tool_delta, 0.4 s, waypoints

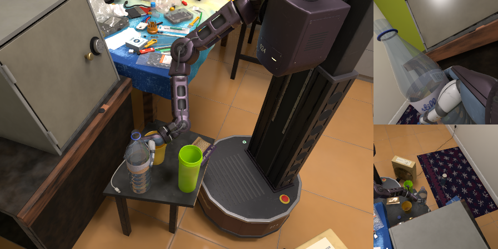R -115 847 605, -29 34 -89, -95 0 31, 78, tips 11 -8 103, 17 84 106, 3 81 105, -11 82 102, -23 80 90. Camera 1041, 5 73 68, 100 -6 0

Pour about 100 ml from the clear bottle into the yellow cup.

R506498499501498508485t502506501i500496501m501493500r500498500l500500500
